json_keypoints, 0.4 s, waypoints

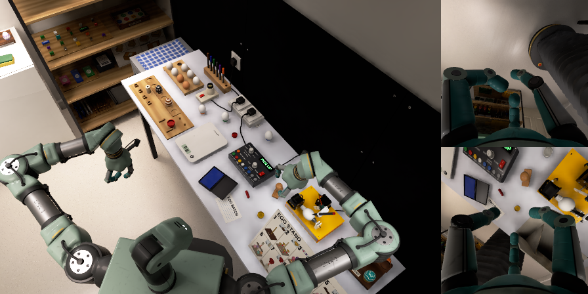R 505 -293 247, 22 25 -94, -62 -71 -33, 57, tips 0 -37 146, 32 18 146, -32 18 147. L 419 300 267, 0 0 -100, -1 -100 0, 10, tips 0 0 147, 16 -10 109, -16 -10 108. Base. Camera -159 -179 1362, 57 11 -81, 19 -98 0
{"right": {"points": [479.0, -322.8, 360.7, 529.4, -265.9, 260.1, 481.1, -320.8, 234.6], "thumb": [0.0, -36.8, 146.3], "index": [31.8, 18.3, 146.2], "middle": [-32.0, 17.9, 146.7]}, "left": {"points": [418.5, 300.0, 387.3, 418.6, 284.9, 267.3, 418.8, 314.6, 267.3], "thumb": [0.0, 0.3, 147.1], "index": [16.3, -9.9, 108.5], "middle": [-16.5, -9.7, 108.3]}, "base": [0.0, 0.0, 0.000]}

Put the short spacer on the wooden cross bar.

{"right": {"points": [480.4, -321.3, 361.3, 530.7, -265.6, 259.9, 481.5, -320.4, 235.2], "thumb": [0.0, -36.4, 146.4], "index": [32.7, 17.9, 146.1], "middle": [-32.6, 17.6, 146.6]}, "left": {"points": [419.0, 300.0, 387.1, 418.9, 285.5, 267.1, 418.9, 314.6, 267.1], "thumb": [0.0, 0.1, 146.7], "index": [16.4, -10.0, 108.4], "middle": [-16.6, -9.8, 108.2]}, "base": [81.2, 77.6, 0.001]}
